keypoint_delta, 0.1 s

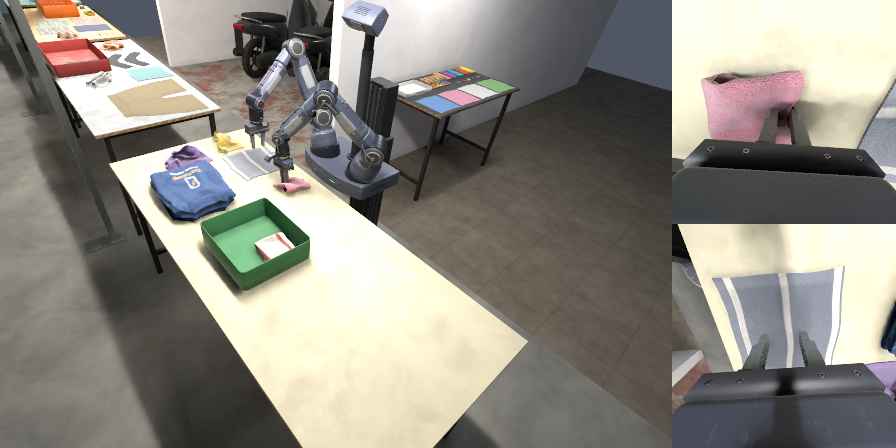R -325 920 1679, 0 100 0, -76 0 -64, 43. L -176 1024 1525, 7 99 -9, -64 11 76, 17. Base. Camera 1045, 5 64 76, 100 -8 0

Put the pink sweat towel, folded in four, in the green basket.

R500500500 L503504498502499499496500505 B500500500
